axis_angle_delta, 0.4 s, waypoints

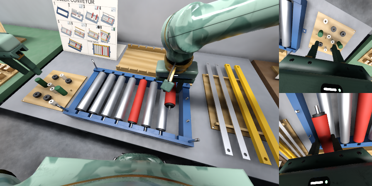R 420 -109 104, 3 -16 -99, 18 97 -15, 37. L 439 425 154, 0 0 -100, 1 100 0, 43. Base. Head 3 57. Camera 204 4 402, 54 3 -84, 5 -100 0

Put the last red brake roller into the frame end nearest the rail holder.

right position: -8.0 -2.3 -0.7; rotation: -0.98 0.22 0.00 3.1; gripper: 2.7
left position: 0.0 0.0 0.0; rotation: 0.80 -0.60 -0.09 0.1
base: 0.0 0.0 0.0
